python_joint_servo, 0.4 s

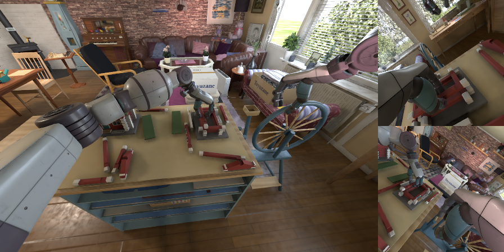R joints 96 88 -55 123 81 -69 27, 600 -421 1133, 0 0 -100, 98 18 0, 30, tips 21 33 153, 29 83 154, 5 83 154. L joints 103 15 -78 71 98 -65 -41, 797 -153 959, 1 0 -100, 0 100 0, 15, tips 21 -40 153, 29 -75 155, 5 -75 154. Torso joints 451. Base. Head -6 42. Camera 214 -9 1414, 74 -8 -67, -11 -99 0
right.servo_j([1.675, 1.529, -0.968, 2.153, 1.413, -1.211, 0.479])
right.gripper.move(0.030)
right.move_thumb(0.021, 0.033, 0.153)
right.move_index(0.029, 0.083, 0.154)
right.move_middle(0.005, 0.083, 0.154)
left.servo_j([1.803, 0.259, -1.354, 1.237, 1.715, -1.127, -0.710])
left.gripper.move(0.015)
left.move_thumb(0.021, -0.040, 0.153)
left.move_index(0.029, -0.075, 0.155)
left.move_middle(0.005, -0.075, 0.154)
torso.move(0.451)
base.move(0.000, 0.000, 0.000)
head.move(-0.106, 0.735)

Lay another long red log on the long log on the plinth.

right.move_thumb(0.021, 0.032, 0.153)
right.move_index(0.029, 0.082, 0.155)
left.servo_j([1.794, 0.255, -1.352, 1.228, 1.719, -1.132, -0.726])
left.gripper.move(0.000)
left.move_thumb(0.023, -0.057, 0.148)
left.move_index(0.029, -0.063, 0.151)
left.move_middle(0.006, -0.070, 0.152)
